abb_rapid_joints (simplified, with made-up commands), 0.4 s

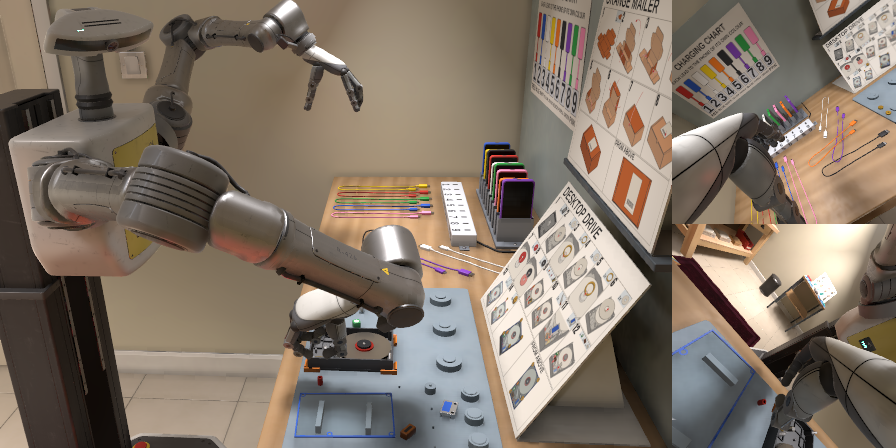R joints 93 66 -117 89 -40 87 12, 486 -270 74, -5 29 -95, -100 -4 4, 4, tips 17 36 122, 19 66 124, 7 47 80, -11 44 71. L joints 61 120 -36 137 100 -65 47, 451 419 335, 0 0 -100, -100 0 0, 104, tips 9 10 133, 25 -112 135, 6 -113 135, -11 -113 131. Torso joints 643. Base. Camera 605 -1133 662, -9 92 -38, 100 9 -2
T_ROB_R: MoveAbsJ [93.2,66.4,-116.8,88.8,-40.2,87.3,12.2], v10, fine, tool0;
T_ROB_R: g_MoveTo 4.4;
T_ROB_R: Set_thumb [17.2,35.8,122.4];
T_ROB_R: Set_index [18.6,66.2,124.0];
T_ROB_R: Set_middle [6.9,46.6,80.1];
T_ROB_R: Set_ring [-10.9,43.9,71.2];
T_ROB_L: MoveAbsJ [61.2,119.5,-36.1,136.8,99.9,-64.7,47.2], v10, fine, tool0;
T_ROB_L: g_MoveTo 103.7;
T_ROB_L: Set_thumb [8.8,9.9,133.1];
T_ROB_L: Set_index [24.9,-112.5,134.8];
T_ROB_L: Set_middle [6.5,-112.6,135.3];
T_ROB_L: Set_ring [-11.4,-113.3,131.3];
Set_torso [643.1];
Set_base [0.0,0.0,0.0];

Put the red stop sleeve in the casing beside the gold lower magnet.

T_ROB_R: MoveAbsJ [93.1,66.3,-116.8,88.8,-40.2,87.2,12.2], v10, fine, tool0;
T_ROB_R: g_MoveTo 55.5;
T_ROB_R: Set_thumb [9.6,-2.3,134.7];
T_ROB_R: Set_index [15.3,107.1,135.2];
T_ROB_R: Set_middle [6.7,47.2,79.8];
T_ROB_R: Set_ring [-10.9,43.9,71.3];
